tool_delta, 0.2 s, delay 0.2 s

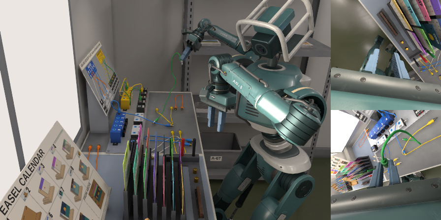R 98 452 1658, -53 76 -38, 21 55 81, 13. L 174 486 962, 0 100 -1, -61 1 79, 32. Base. Camera 807, 1 41 91, 100 -2 0

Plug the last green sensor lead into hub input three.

R521483437500509437494 L500500500 B500500500
